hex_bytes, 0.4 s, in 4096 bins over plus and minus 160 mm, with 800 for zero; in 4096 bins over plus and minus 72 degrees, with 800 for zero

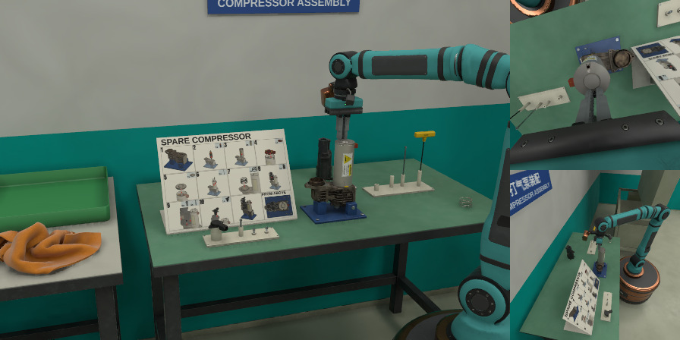R 280 445 1653, -1 100 0, -96 -1 -28, 7. Camera 1444, 0 32 95, 100 0 0

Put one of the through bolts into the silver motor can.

8008007F4800800800D40
